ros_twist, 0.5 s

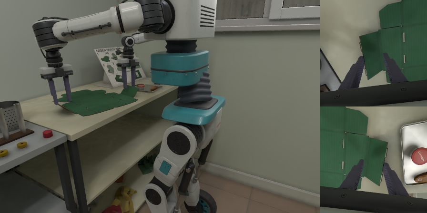R 456 -161 842, 1 3 -100, -25 -97 -3, 52. L 555 234 842, -1 -3 -100, -24 -97 3, 51. Base. Camera -336 837 1143, 47 -82 -33, -87 -50 -1

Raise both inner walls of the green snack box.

right_twist: {linear: {x: -0.015, y: -0.059, z: -0.052}, angular: {x: 0.20, y: -0.05, z: 0.00}}
right_gripper: {position: 0.050}
left_twist: {linear: {x: 0.015, y: 0.059, z: -0.052}, angular: {x: -0.20, y: 0.05, z: 0.01}}
left_gripper: {position: 0.050}
cmd_vel: {linear: {x: 0.000, y: 0.000}, angular: {z: 0.000}}
